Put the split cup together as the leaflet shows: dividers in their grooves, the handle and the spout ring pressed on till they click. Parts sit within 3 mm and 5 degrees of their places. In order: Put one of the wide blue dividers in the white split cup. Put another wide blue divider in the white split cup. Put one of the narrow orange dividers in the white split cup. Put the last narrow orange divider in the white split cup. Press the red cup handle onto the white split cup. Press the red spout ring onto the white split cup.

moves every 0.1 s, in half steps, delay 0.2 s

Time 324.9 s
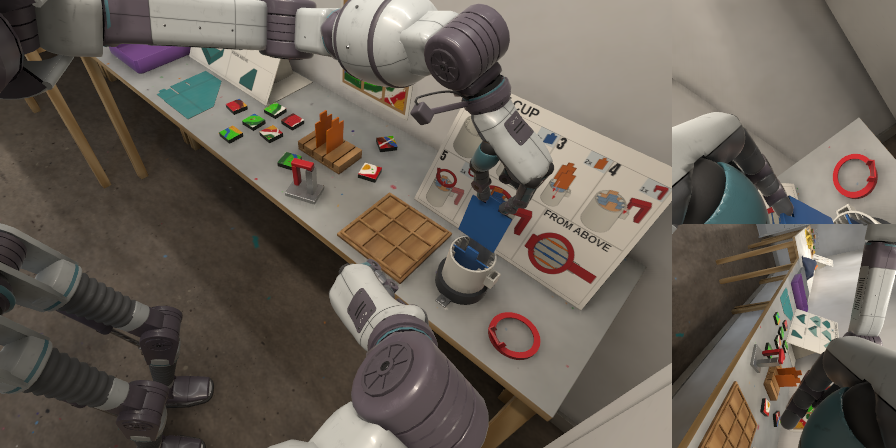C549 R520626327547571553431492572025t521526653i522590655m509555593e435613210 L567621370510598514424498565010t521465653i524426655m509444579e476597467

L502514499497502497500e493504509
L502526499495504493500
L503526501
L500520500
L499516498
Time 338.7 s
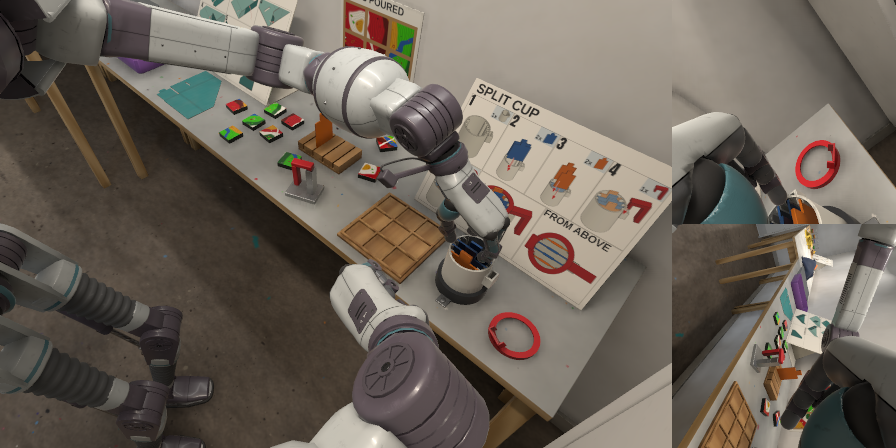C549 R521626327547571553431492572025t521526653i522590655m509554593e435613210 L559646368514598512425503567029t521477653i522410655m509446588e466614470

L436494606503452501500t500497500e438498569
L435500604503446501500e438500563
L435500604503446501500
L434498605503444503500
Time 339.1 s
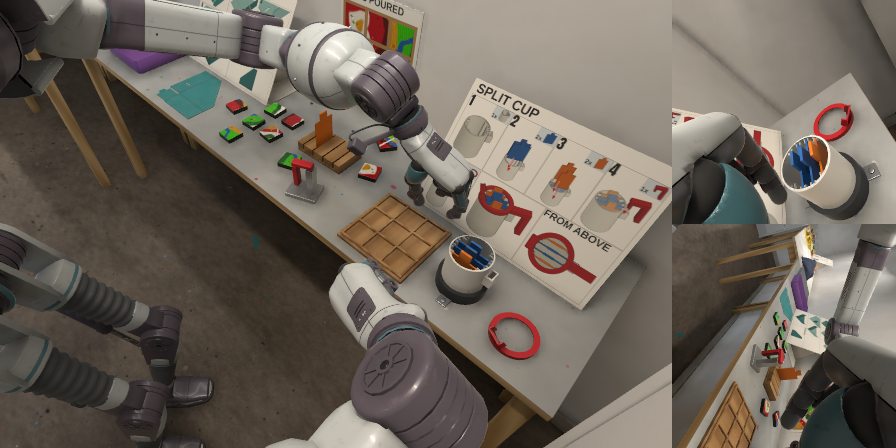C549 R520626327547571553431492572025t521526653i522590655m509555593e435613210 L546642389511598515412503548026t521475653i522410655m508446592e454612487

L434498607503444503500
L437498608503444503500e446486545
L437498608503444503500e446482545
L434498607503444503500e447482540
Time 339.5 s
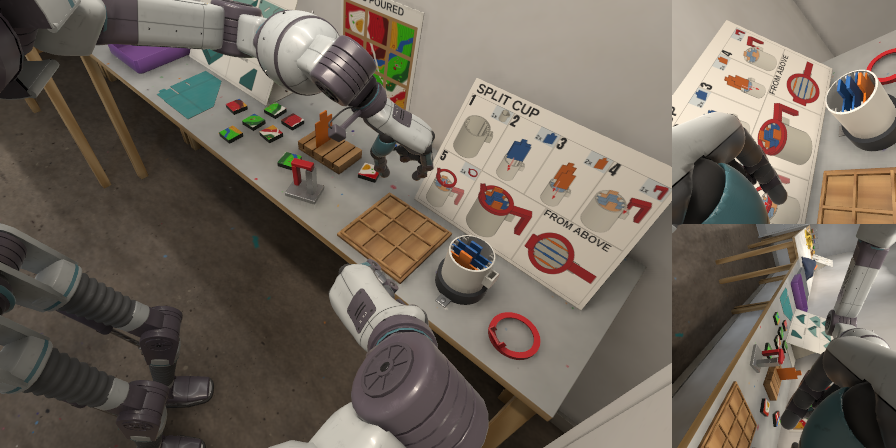C549 R520626327547571553431492572025t521526653i522590655m509554593e435613210 L532642412504598518400502509025t521474653i522410655m508446593e440612499

L434498607503444503500e446482539
L437498608503444503500e445478537
L437498608503446503500e445474535
L436498606504446505500e445472535
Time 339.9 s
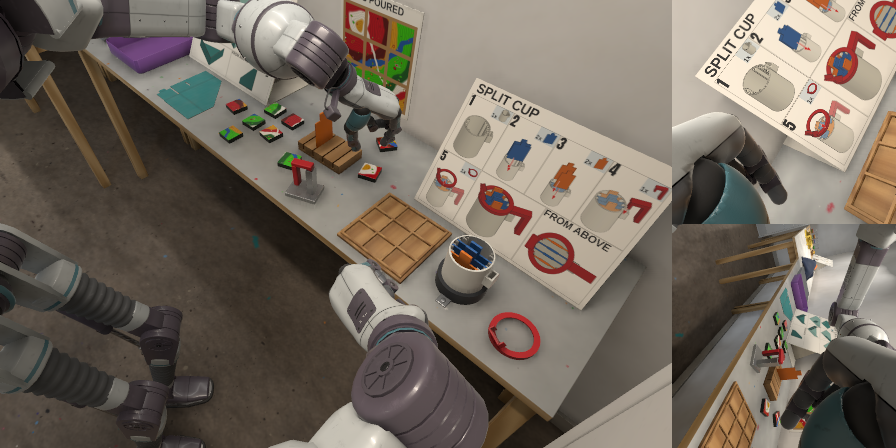C549 R520626327547571553431492572025t521526653i522590655m509554593e435614210 L518642435495598518405501468025t521474653i522410655m508446593e427607509

L438498601503450503500e446470532
L446498592503456503500e447468530
L452502579501466504500e450466526
L462502567501478502500
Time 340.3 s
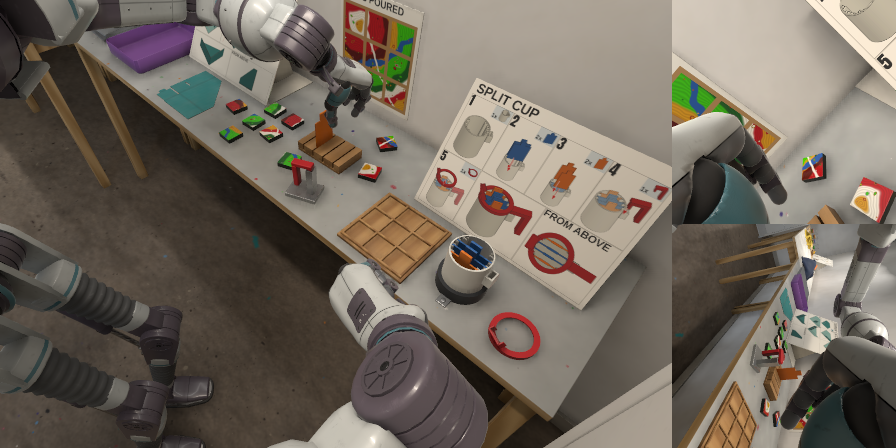C549 R520626327547571553431492572025t521526653i522590655m509554593e435613210 L505641458488598515424500435025t521474653i522410655m508446593e414601517

L468508552503488501500
L477508536
L487510522501500502500
L493508511
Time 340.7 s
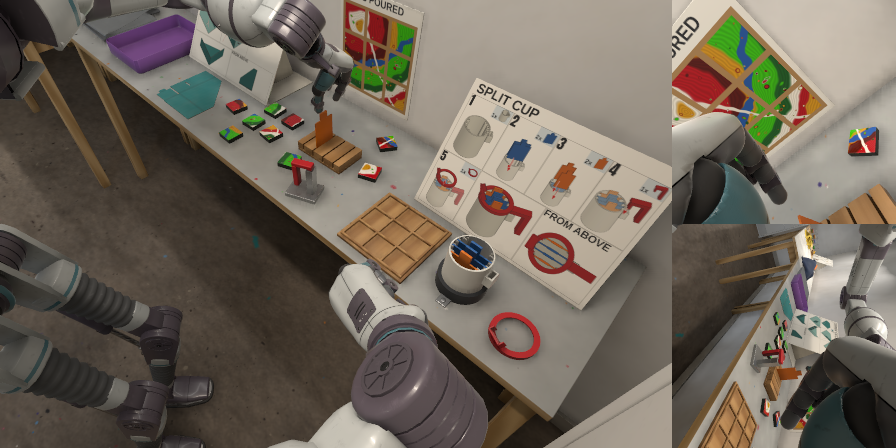C549 R520626327547571553431492572025t521526653i522590655m509554593e435614210 L496642472485598512437500422025t521474653i522410655m508446593e403593523

hold
L501500502
hold
hold
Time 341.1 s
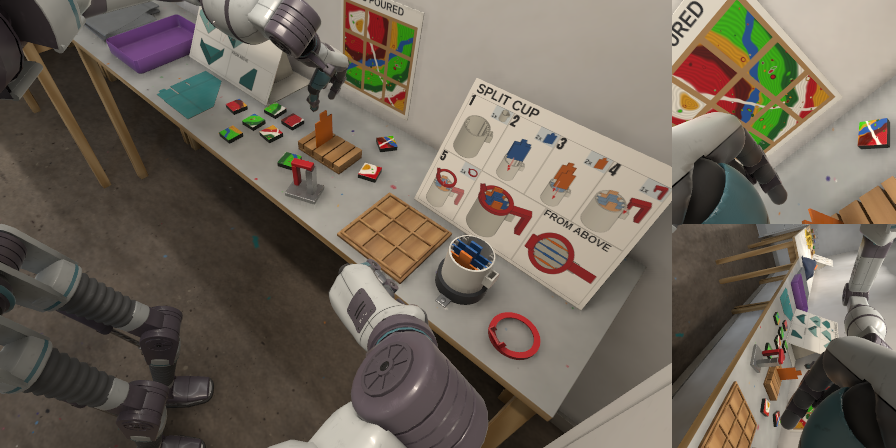C549 R520626327547571553431492572025t521526653i522590655m509555593e435614210 L494643475484598513437500422025t521474653i522410655m508446593e399591524

L499522498
L499542498t500496500i500504500
L499546498i500505500
L500532500t500496500
L498518501t500496500i500505500
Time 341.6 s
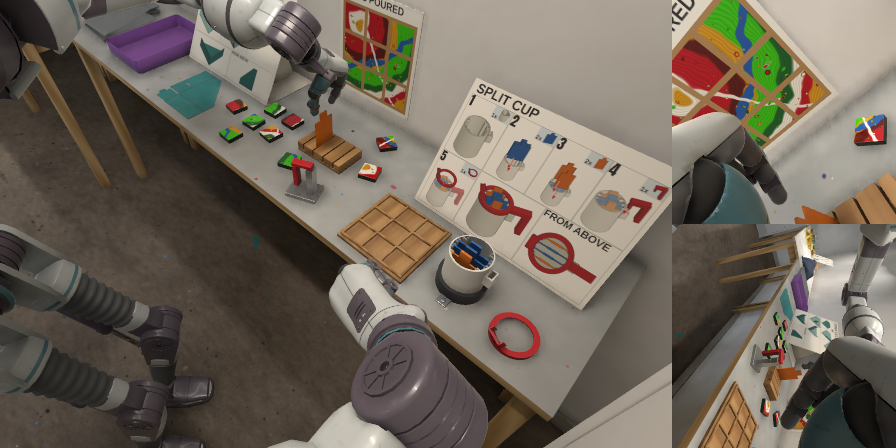C549 R520626327547571553431492572025t521526653i522590655m509554593e435614210 L494648475484598513437500422025t521473653i522410655m508446593e399592524

Lt500496500i501505500
L500500500
Lt500496500i501505500
Lt500496500i500505500
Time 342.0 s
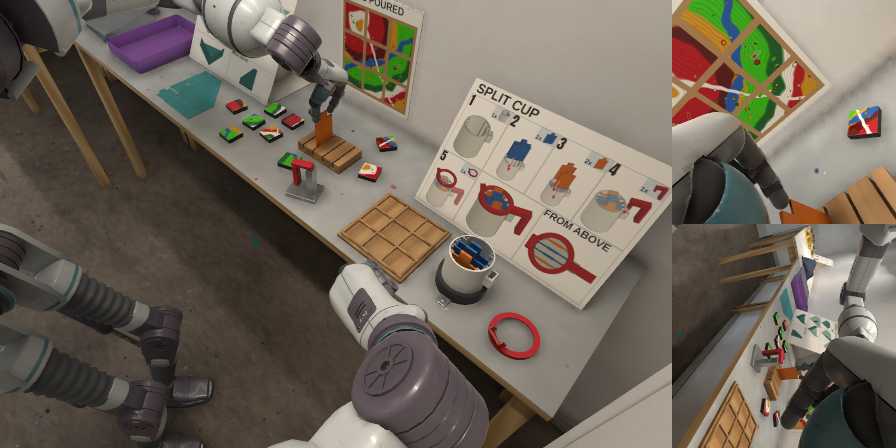C549 R520626327547571553431492572025t521526653i522590655m509554593e435614210 L494652475484598513437500422017t522468653i523416655m508446593e399594524

hold
Lt500496500i500505500
Lt500499500i500501500
Lt500496499i501504499m500500499
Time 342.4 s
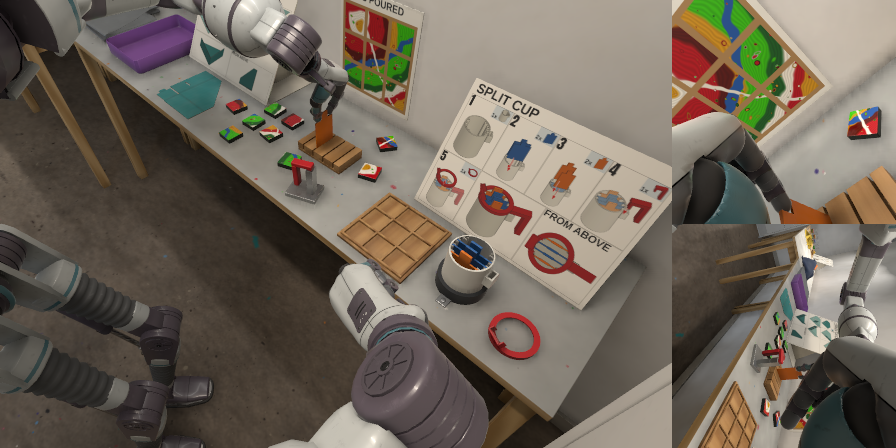C549 R520626327547571553431492572025t521526653i522590655m509554593e435614210 L494652475484598513437500422010t522464653i523422655m508446593e399594524

Lt500492498i501507498m500501496
L500496500t500491497i501509497
L500474500t500490497i501510497m500500496
L504450494t501491498m500500496
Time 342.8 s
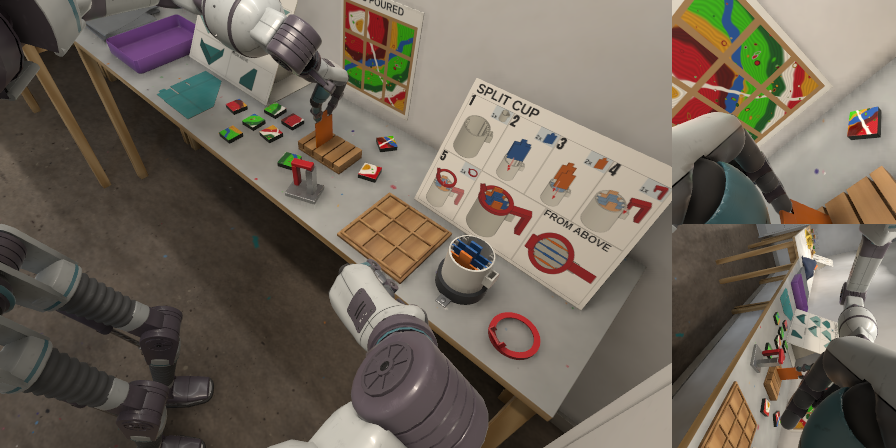C549 R520626327547571553431492572025t521526653i522590655m509555593e435614210 L494652475484598513437500422008t522463653i524423655m508446591e399594524

L520436474m500500496e537504491
L542434446502506499500m500500496
L562450418500520500500m500500496
L575468401501536502500
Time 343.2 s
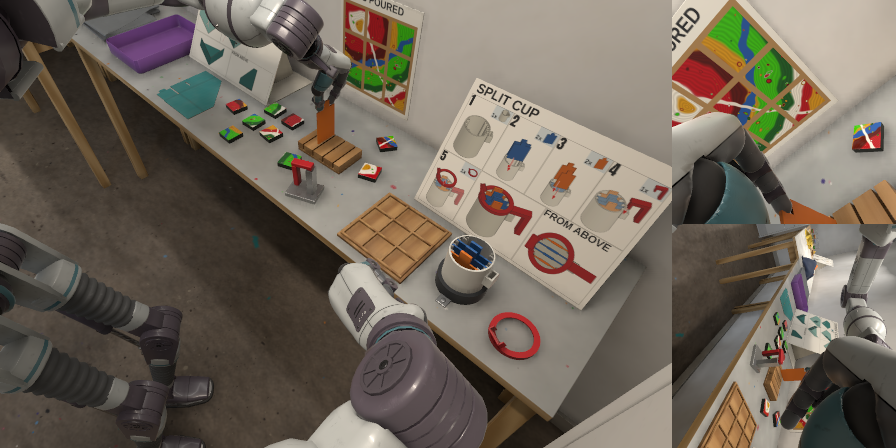C549 R520625327547571553431492572025t521526653i522590655m509554593e435613210 L496641471485598513437500423008t521463653i524424655m509447586e402593523

L579478395501548502500m500500496
L577480394500554500500e582522456
L575480396500556500500e574512458
L577480396498556501500m500499498e572510457
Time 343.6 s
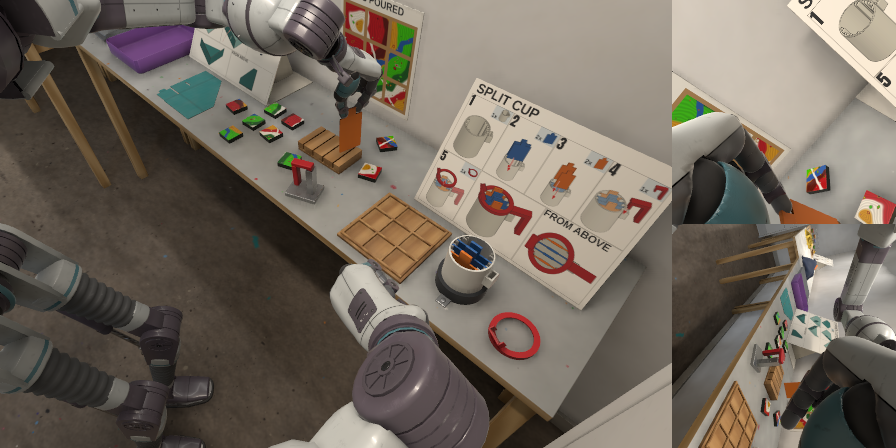C549 R521626327547571553431492572025t521526653i522590655m509554593e435613210 L512634450488598518417500444008t521463653i524423655m509446581e421603514

L577482396497556499500e569510456
L577482396497558499500e567506455
L577482396497558499500e565504451
L577478396497556499500e565498449
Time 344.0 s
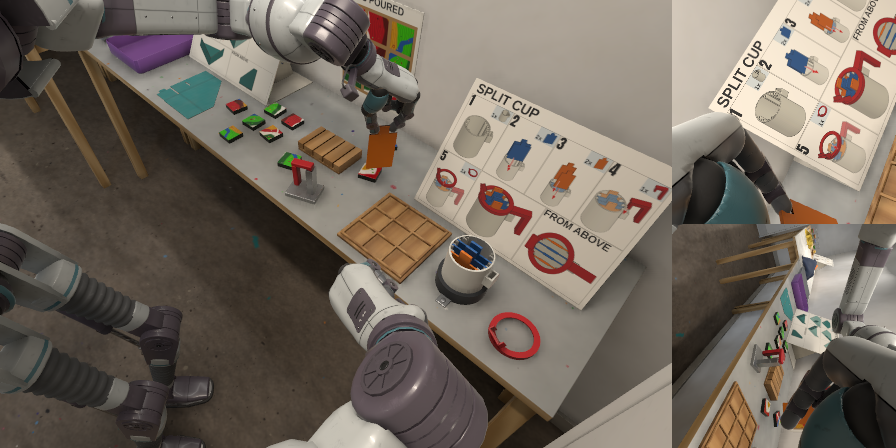C549 R520626327547571553431492572025t521526653i522590655m509554593e435613210 L528630428495597522402499482008t521463653i524423655m509445579e438605504

L575482396497556499500e562498448
L578482398497556499500e561496446
L576482398497556499500e560494442
L575482401497554499500e559490440
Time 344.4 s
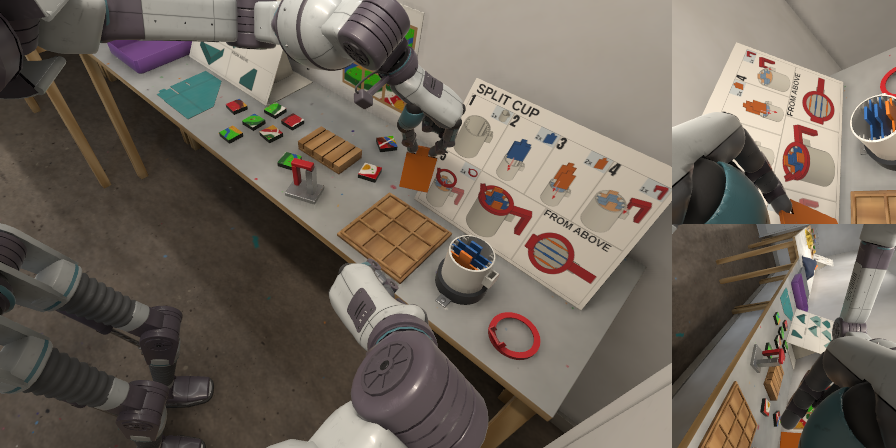C549 R520626327547571553431492572025t521526653i522590655m509554593e435613210 L545625405503597523403498523008t521463653i524423655m509445579e453605492

L569484409497548497500
L563488420497542497500
L552490432497530499500
L542496445497516499500
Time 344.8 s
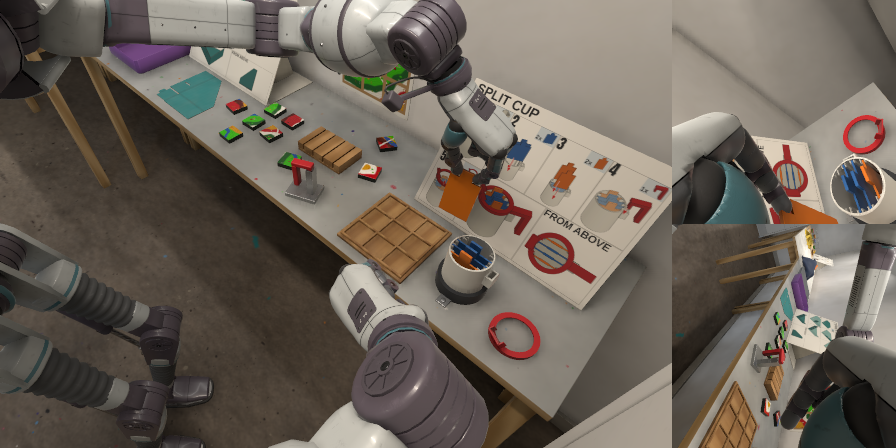C549 R520626327547571553431492572025t521526653i522590655m509555593e435613210 L561621385511597520418498557008t521463653i524423655m509445579e467602478

L530504459497508499500
L520510474
L510506488
L504502494
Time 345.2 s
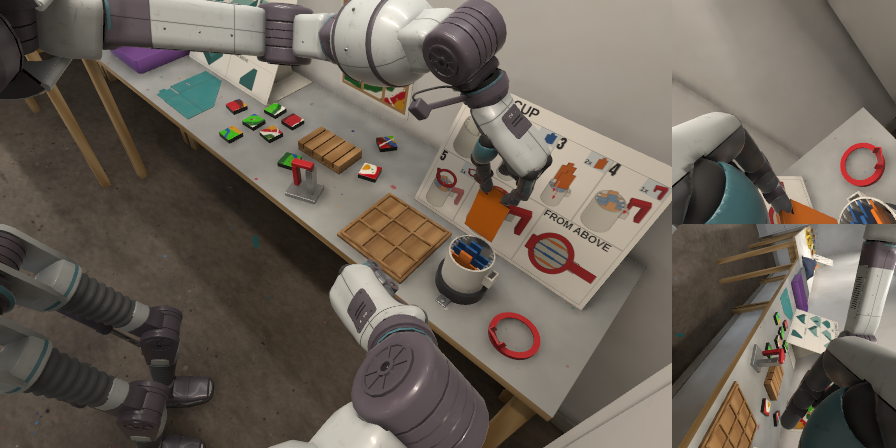C549 R520626327547571553431492572025t521526653i522590655m509555593e435613210 L569621374513597518426498567008t521463653i524423655m509445579e474601467

hold
L500502500
Lt502490498i501509498m500499500
hold
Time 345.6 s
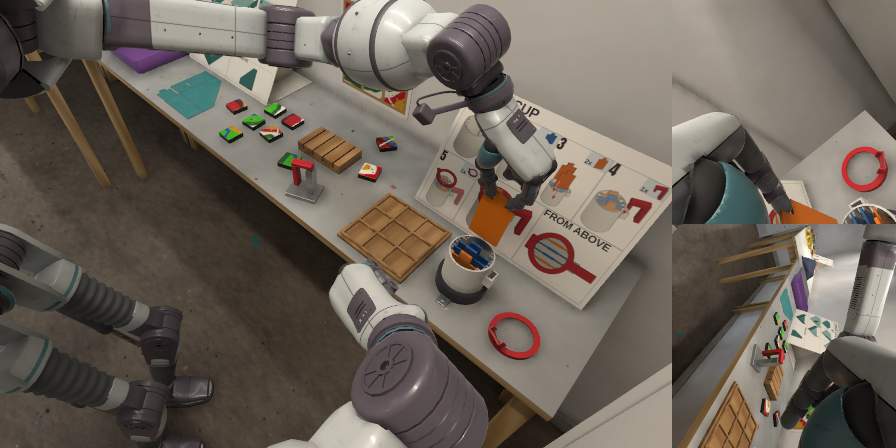C549 R520626327547571553431492572025t521526653i522590655m509555593e435613210 L570621372514597517425499567008t521463653i524423655m509445579e475601465

L500502500
L499512503499500496500
L497524503498500494500
L497526503
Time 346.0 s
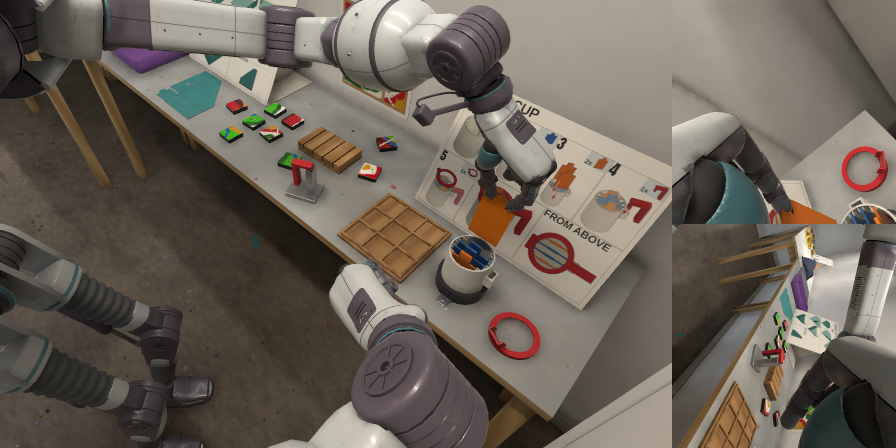C549 R520626327547571553431492572025t521526653i522590655m509554593e435613210 L570622372514597517425499567008t522462653i523423655m509445579e475602465

L501520502
L502516499
L500516500
L500516500
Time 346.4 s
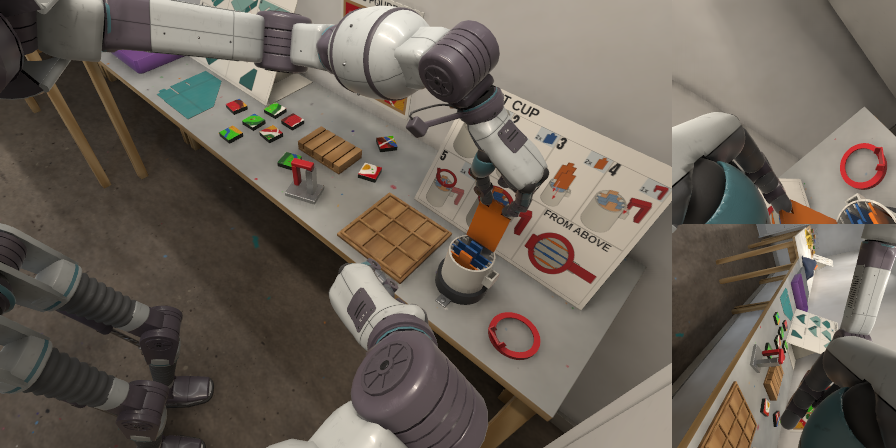C549 R520626327547571553431492572025t521526653i522590655m509555593e435613210 L570627373516597517425501567008t522462653i523423655m509444579e473605467

L500516500e497500503
L500510500
hold
hold
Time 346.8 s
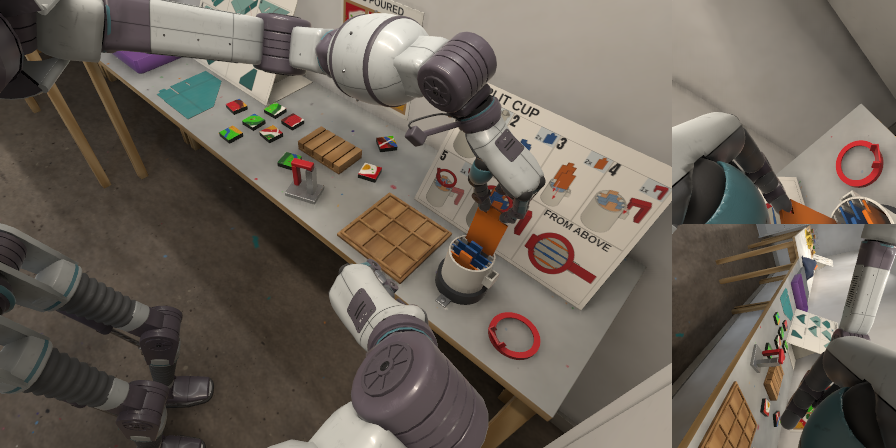C549 R520626327547571553431492572025t521526653i522590655m509555593e435613210 L570630373516597517425501567008t522462653i523423655m509444579e472606467

hold
L498530501499500498500
L497562503
L497582503
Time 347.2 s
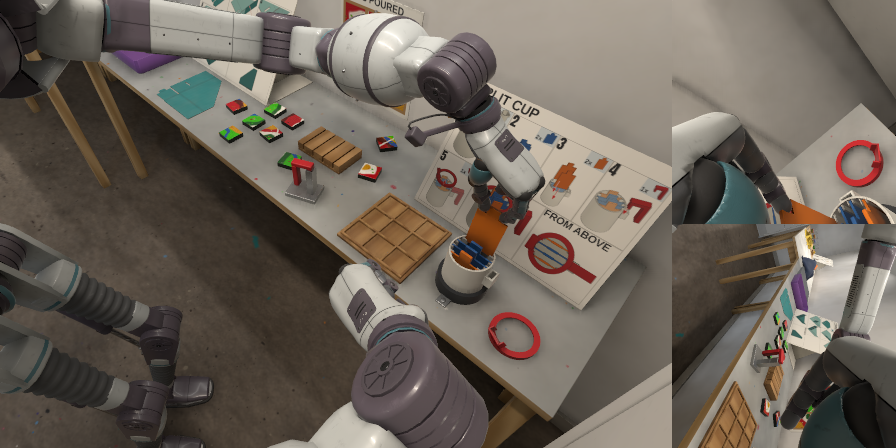C549 R520626327547571553431492572025t521526653i522590655m509555593e435613210 L570630373517597516426502567008t522462653i523423655m509444579e472606467

L501576502499502498500
L500560500
L500540500
L499522498
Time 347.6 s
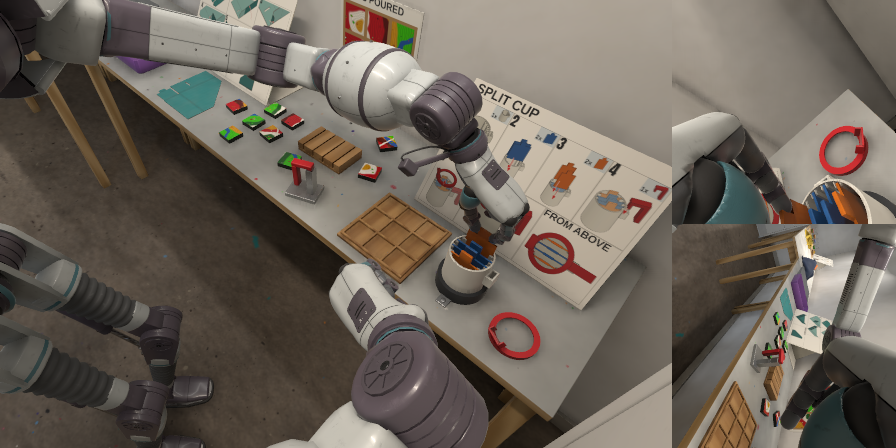C549 R520626327547571553431492572025t521526653i522590655m509554593e435613210 L569647373517597516426502567008t522462653i523423655m509444579e468613467

L498514501
L500506500
hold
hold
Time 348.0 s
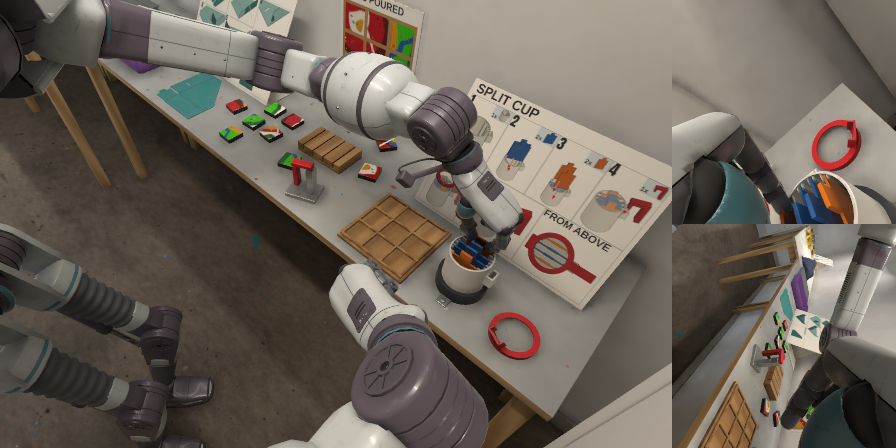C549 R520626327547571553431492572025t521526653i522590655m509554593e435613210 L569651373518597516426503567008t522462653i523423655m509444579e467616467

hold
L498502501t501496499i501505499
Lt501500500i500501500
L500502500t500501500i500499500
hold
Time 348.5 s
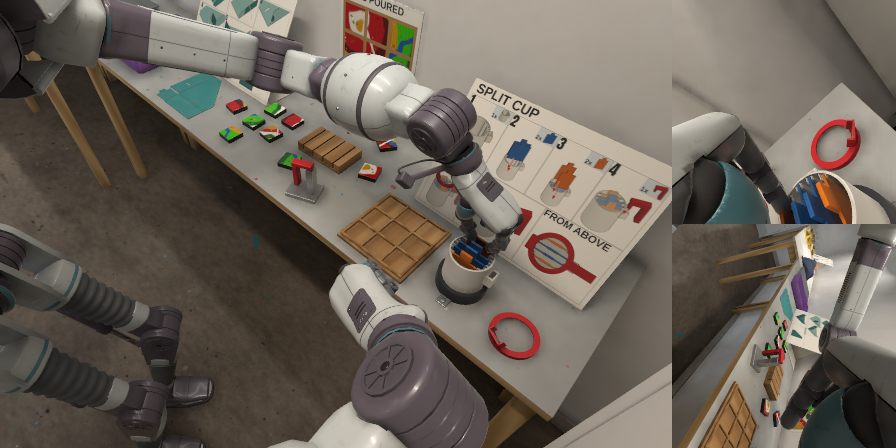C549 R520626327547571553431492572025t521526653i522590655m509554593e435613210 L569652373518597516426503567009t522463653i523422655m509444579e467616467

Lt500501500i500499500
Lt500501500i500499500
Lt500505500i499495500m500500501
Lt500508500i499491500m500499504
Lt500509500i499490499m500500506
Lt500506500m500501510
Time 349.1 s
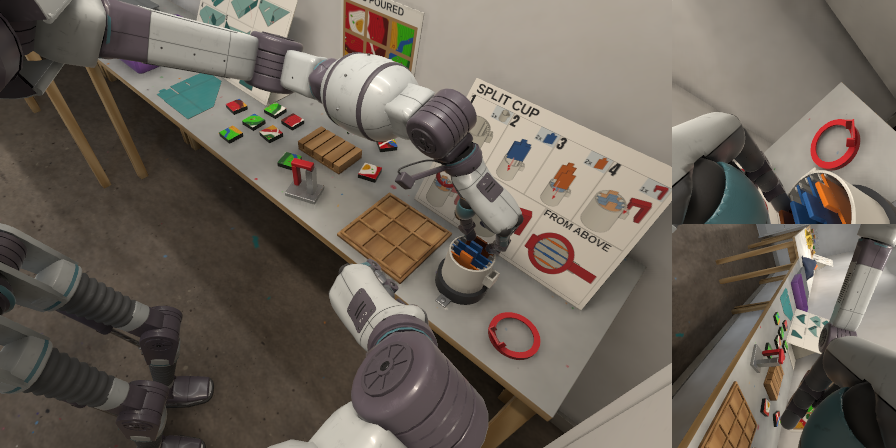C549 R520626327547571553431492572025t521526653i522590655m509555593e435613210 L569652373518597516426503567013t522465653i523420655m509444579e466616467

hold
L501502502t499503500m500500506
Lm500500504
Lt500503500
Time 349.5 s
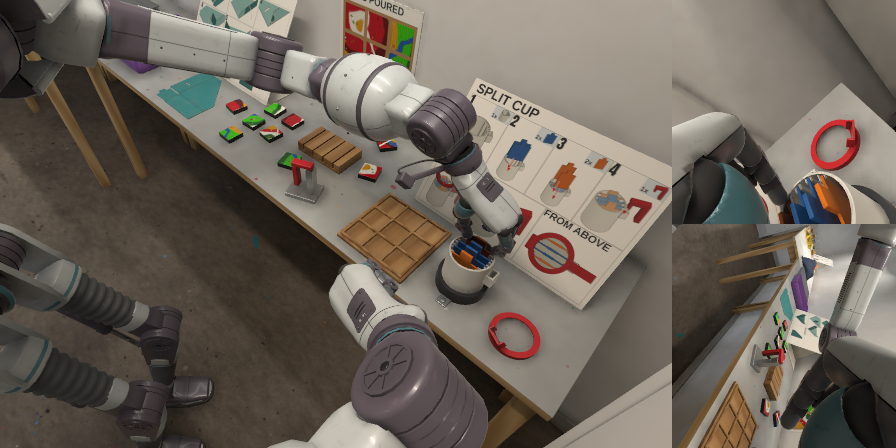C549 R520626327547571553431492572025t521526653i522590655m509555593e435613210 L569652373518597516426503567024t522472653i522410654m509445589e467616467

hold
L500498500t499504500
L500476500
L500454500e511476507
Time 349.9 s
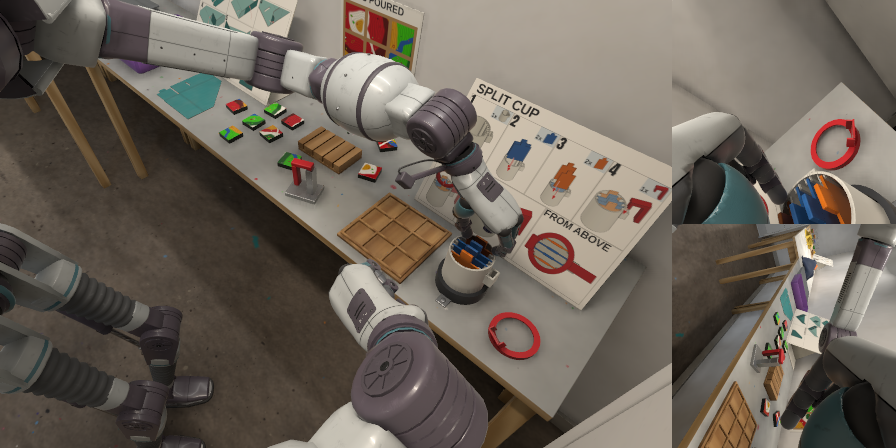C549 R520626327547571553431492572025t521526653i522590655m509554593e435613210 L569652373518597516426503567025t522473653i522410654m509445592e467616467

L500444500t500499500
L500454500
L500474500
Lt500499500
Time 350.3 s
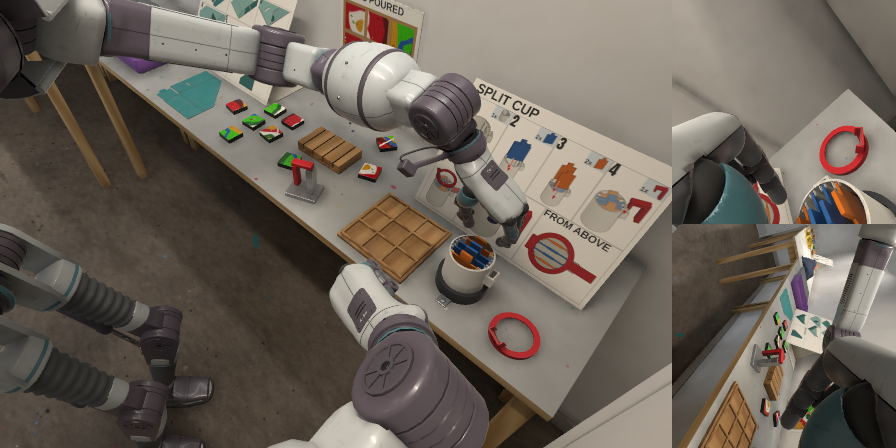C549 R520626327547571553431492572025t521526653i522590655m509555593e435613210 L569644373518597516426503567028t521476653i522410654m509445592e468613468

hold
L502500499
hold
Lt500504501i500494501m499500505
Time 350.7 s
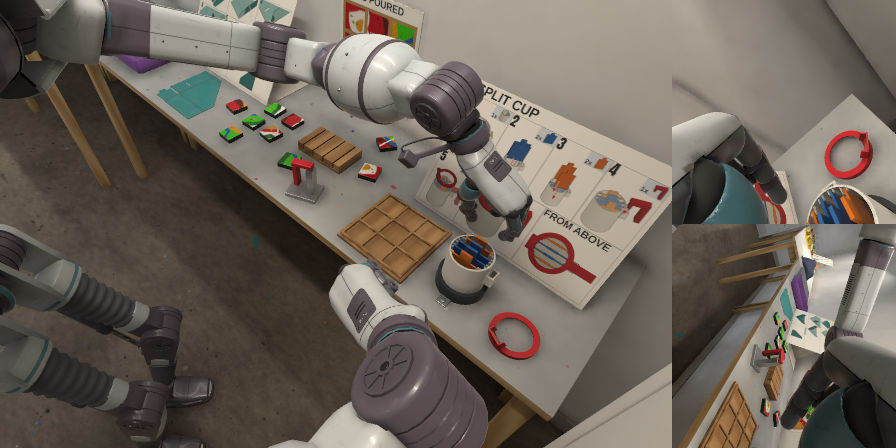C549 R520626327547571553431492572025t521526653i522590655m509554593e435614210 L569641373518597516426503567026t521474653i522410654m509445592e469611468

Lt500516503i502484503m498494528
Lt500526502i506473502m498466553
Lt501530499i507472499m501438554
Lt500525496i508478497m504437534
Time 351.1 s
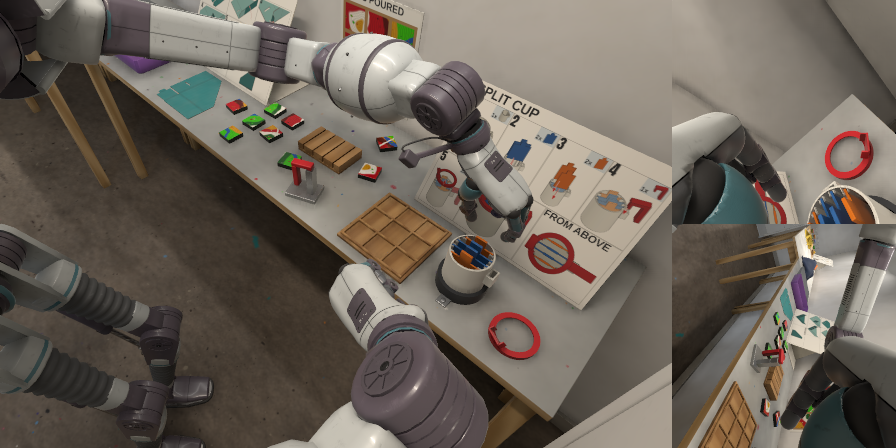C549 R520626327547571553431492572025t521526653i522590655m509554593e435613210 L569641373518597516426503567034t521479654i523403656m507446600e469611468

Li506487497m501454510
Lm501477501
hold
hold
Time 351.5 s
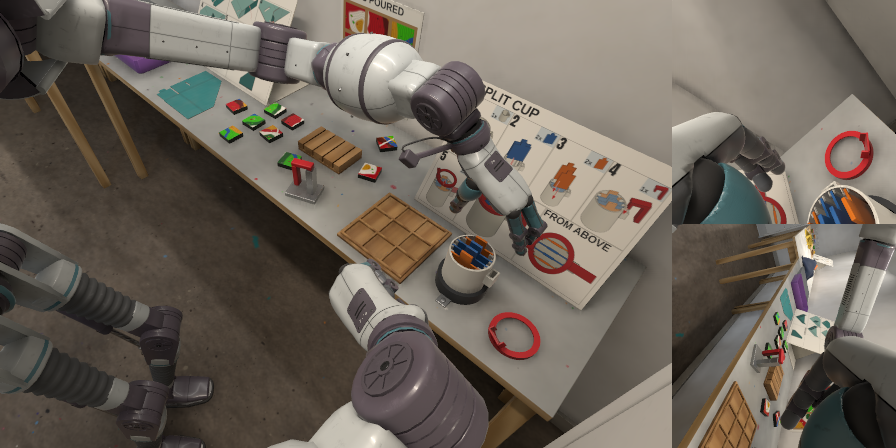C549 R520626327547571553431492572025t521526653i522590655m509554593e435613210 L569641373518597516426503567115t521511653i532372654m510380655e469611468

L473500518500492500500t500493502i500504501m500503500
L445500537500484500500t500489502i500508501m500507500
L425500552499468503500t500487501i500511500m500510499
L418498557499450503500t500488500i500511500m500511500
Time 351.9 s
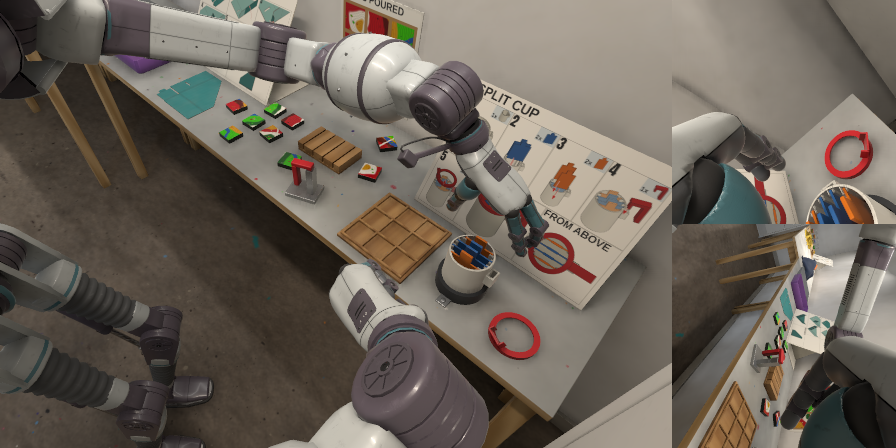C549 R521626327547571553431492572025t521526653i522590655m509554593e435613210 L568641374517597516425503566119t521513652i533371654m509370655e468612470

L415500558501440502500t500491500i500510500m500511500
L417500558501438502500t500491500i500510500m500511500e466512529
L417498558501438504500t500490500i500511500m500511500
L415498560501436504500t500489500i500511500m500511500
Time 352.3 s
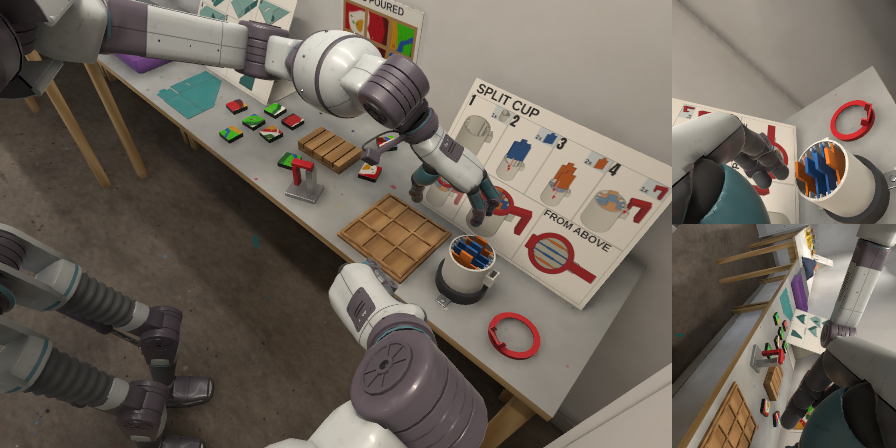C549 R520626327547571553431492572025t521526653i522590655m509554593e435614210 L550641387511598519408503538092t521497653i533386655m509383655e458616479

L413500559501436504500t500490500i500511500m500511500
L418500557501440502500t500491500i500511500m500512500
L434500547501450502500t500493500i500505500m500505500
L449500535503462503500t500499500i500504500m500505500e494500506
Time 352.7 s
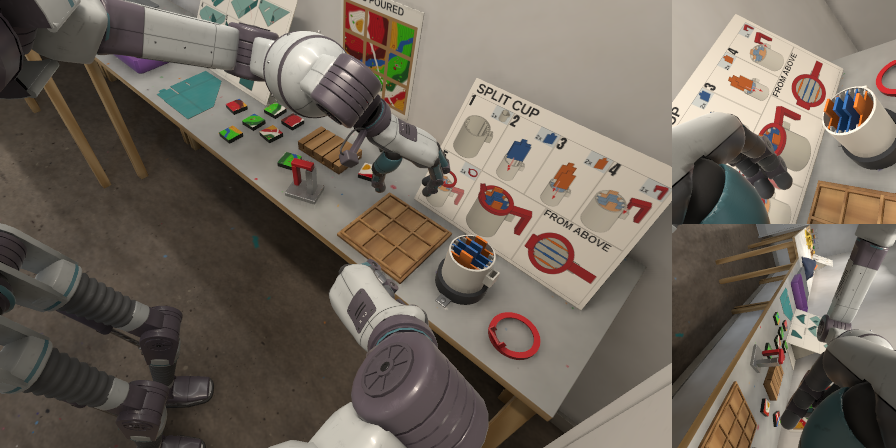C549 R520626327547571553431492572025t521526653i522590655m509555593e435613210 L532640400500598520400502492067t521485654i533399655m509397655e451620484

L457498528503468503500t500498500m500503500e511452526
L459498528501468504500i500503500e523400547
L458498532501466502500t501487498i500507499m499506499e525370553
L457498535501466502500t500498500i501500500m500501500e521370546
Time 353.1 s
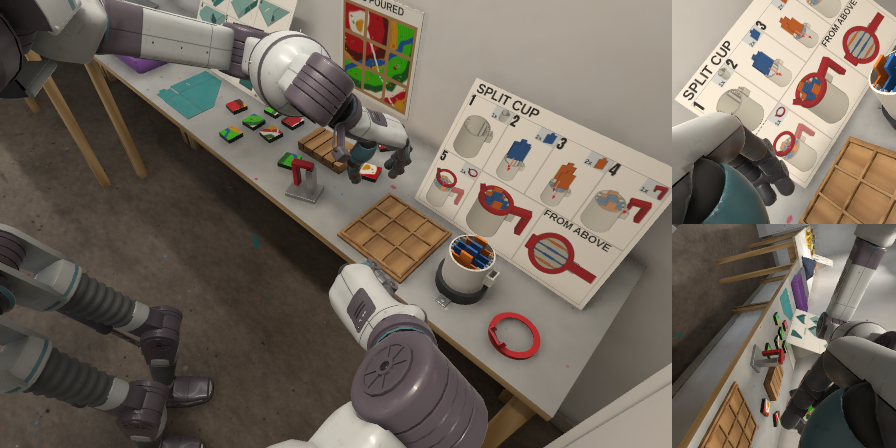C549 R520626327547571553431492572025t521526653i522590655m509554593e435614210 L519641408494598518407502462055t521480654i533406655m509405655e448618488

L455498535499466503500i500498500e515384535
L453498536499464503500e510394528
L445496541499460503500e504394524
L438496546499454503500m500499500e498394524
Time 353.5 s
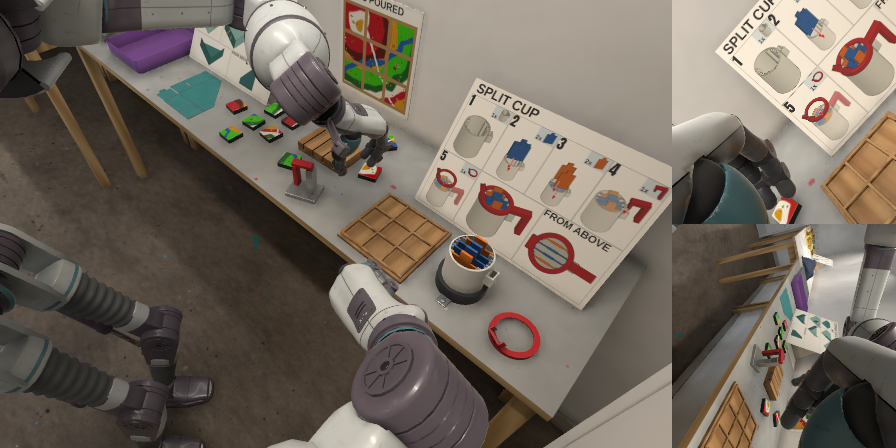C549 R520626327547571553431492572025t521526653i522590655m509555593e435613210 L510641415490598516419502441047t521475653i534408655m509408654e452592498

L431496550498450501500e487412524
L428496554498450501500e478426523
L431500550499458503500e474438522
L442504544501472504500e472448523
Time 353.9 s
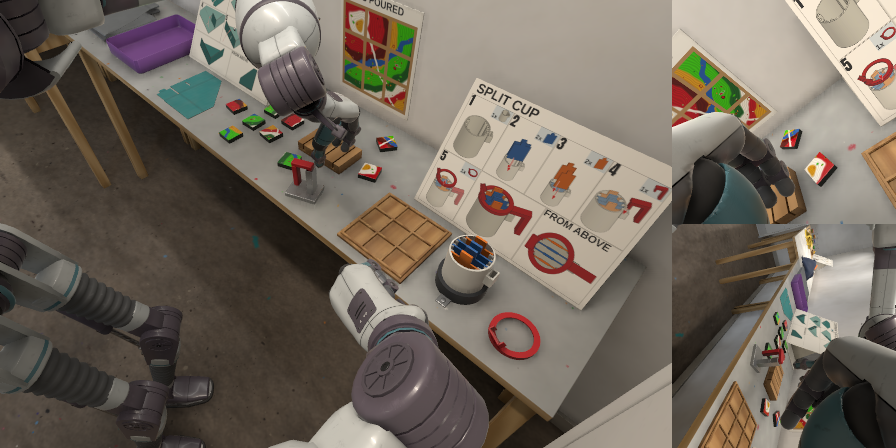C549 R520626327547571553431492572025t521526653i522590655m509555593e435613210 L496641424487599510443501418050t521477654i533406655m509406654e451572504

L455506533501486504500e476460517
L470508522e481474513
L483510511e492482507
L493504505e500482500
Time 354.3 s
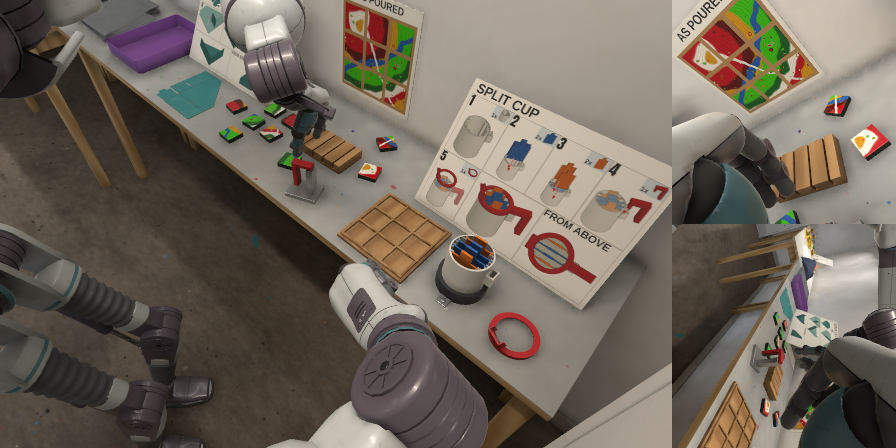C549 R520626327547571553431492572025t521526653i522590655m509554593e435613210 L484641434485599506462500408050t521477654i533406655m509406654e444561509

L496502501e502488499
Le500496500
hold
L501500502
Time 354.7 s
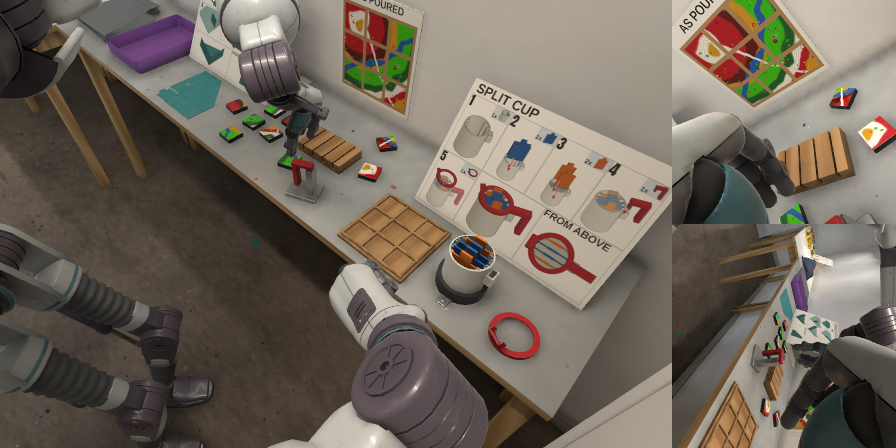C549 R520626327547571553431492572025t521526653i522590655m509554593e435613210 L481643435484599506462500408050t521477654i533406655m509406654e443558510

hold
hold
L501526497t500497500i500502500m500502500
L503550497t500494500i500505500m500505500e516518490
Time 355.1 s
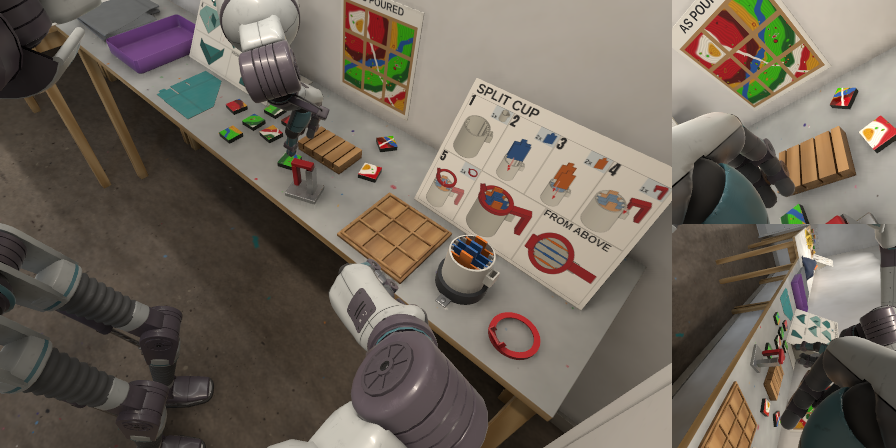C549 R520626327547571553431492572025t521526653i522590655m509555593e435613210 L481643436484598506462500407050t521477654i533406655m509406654e443558510

L501560497501500497500
L501552497t500495500i500505500m500505500
L499542498t500495500i500505500m500505500
L500530500t500495500i500505500m500505500
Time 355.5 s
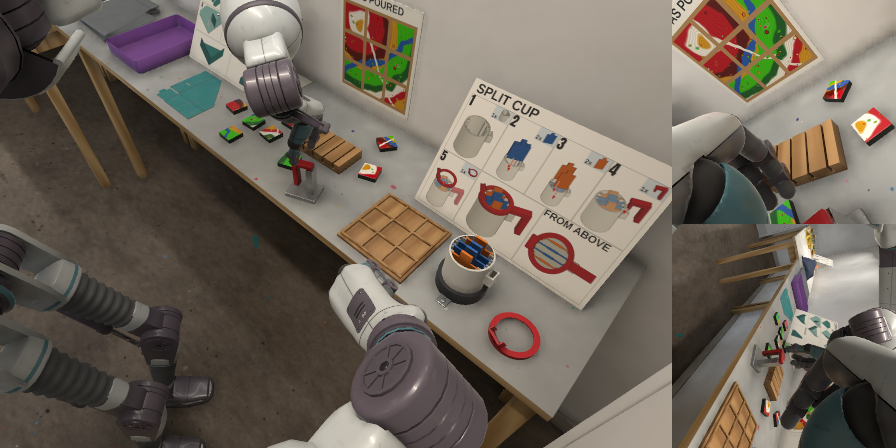C549 R520626327547571553431492572025t521526653i522590655m509554593e435614210 L481651435484598507462500407042t521473654i533410655m509410654e446562508

L500514500t500495500i500505500m500505500
L500504500t500495500i500505500m500505500
Lt500495500i500505500m500505500
Lt500495500i500505500m500505500
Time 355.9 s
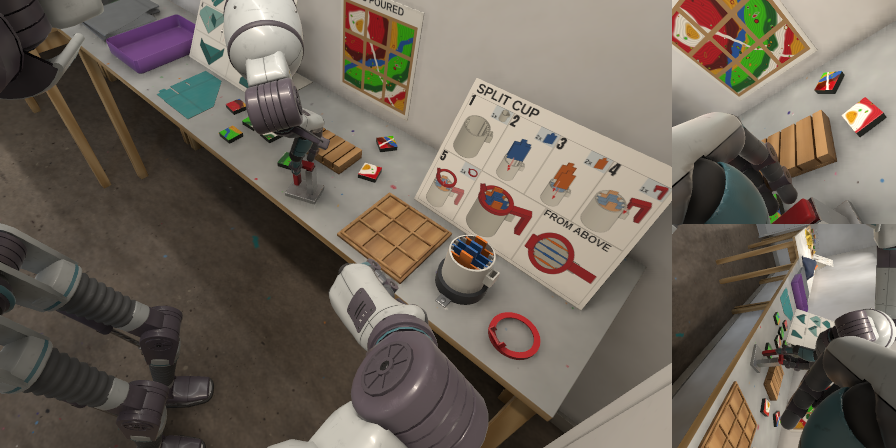C549 R520626327547571553431492572025t521526653i522590655m509555593e435613210 L481658435485599507462501407031t521467654i533416655m509416654e447565507

Lt500495500i500505500m500505500
Lt500495500i500505500m500505500
Lt500499500i500505500m500505500
Lt500497499i500501500m500501500
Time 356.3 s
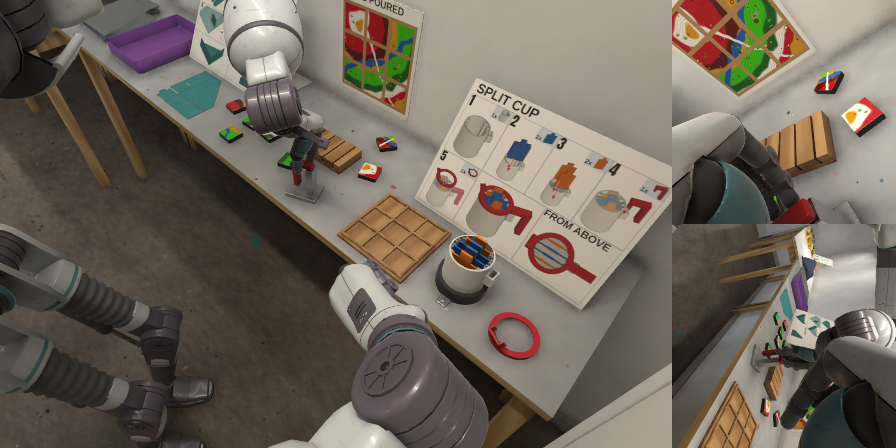C549 R520626327547571553431492572025t521526653i522590655m509554593e435613210 L481658435485599507462500407019t521462654i533422655m509422655e447565507

Lt501484495i499506498m499506497
Lt503470489i498512495m499512494
Lt504462484i497518493m499517492
Lm499517492
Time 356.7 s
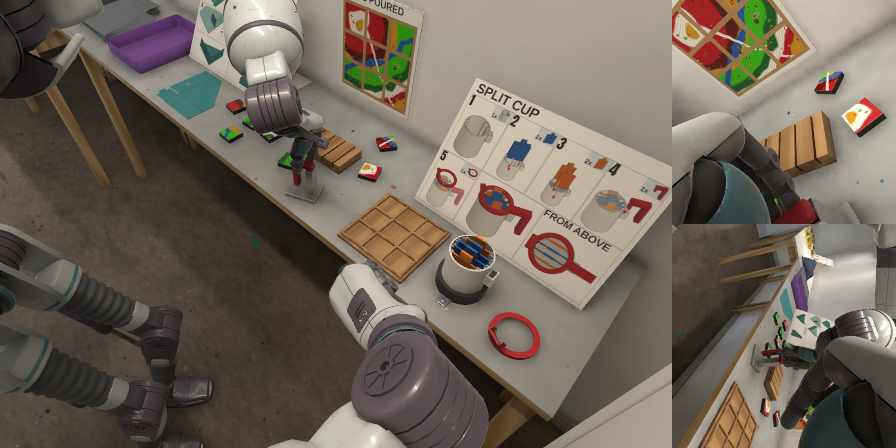C549 R520626327547571553431492572025t521526653i522590655m509554593e435613210 L482658435485599507462500407016t521461654i533424655m509424655e447565507

L500496500
L500476500
L502450499e495468504
L505422496500502500500
